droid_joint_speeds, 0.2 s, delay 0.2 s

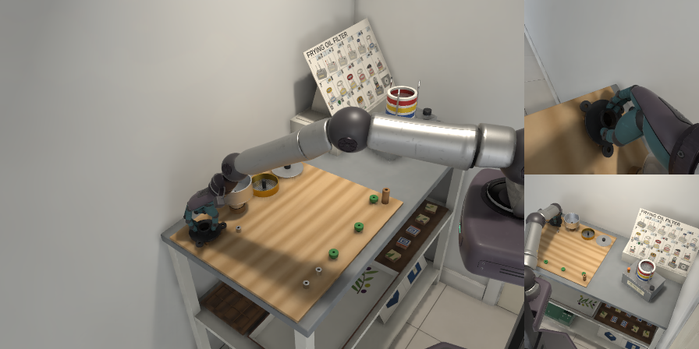R joints -8 85 -13 34 40 26 -37, 822 94 902, 2 0 -100, 96 29 2, 38, tips 15 20 124, 24 72 125, 6 72 125, -10 41 65, -21 39 59. Torso joints 835. Base. Camera 198 854 1769, 39 -71 -59, -90 -42 -8

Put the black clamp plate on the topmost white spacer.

[-0.01, -0.10, -0.01, 0.07, -0.01, 0.03, 0.02, 0.78, 0.000, 0.005, -0.001, -0.005, -0.005, 0.000, -0.005, -0.005, -0.001, 0.000, 0.000, -0.009, 0.000, 0.005, -0.004, 0.000, 0.000, 0.000, 0.00]
